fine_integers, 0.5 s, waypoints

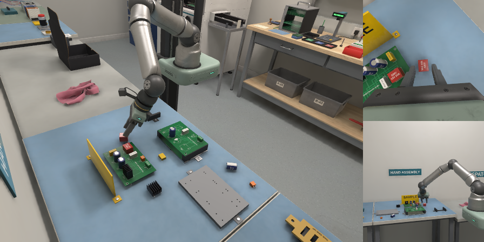R 323 -543 904, -24 -43 -87, -86 51 -1, 40. Base. Camera 989 -850 1485, -60 54 -59, 62 78 7
32284,-54321,90380,13270,-23236,3604,4014,0,0,0

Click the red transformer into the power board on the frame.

31694,-55379,88225,13262,-23236,3608,4014,16,-4,0
